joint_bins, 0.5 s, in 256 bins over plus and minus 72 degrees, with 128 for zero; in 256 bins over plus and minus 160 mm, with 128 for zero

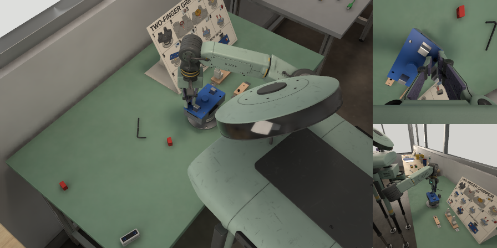R joints 88 105 -67 123 -64 100 -98, 560 -136 119, 0 0 -100, 66 75 0, 13. Torso joints 609. Base. Camera -106 454 1173, 45 -39 -80, -65 -76 0

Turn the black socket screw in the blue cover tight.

131 136 125 128 132 121 121 15 127 128 128 128
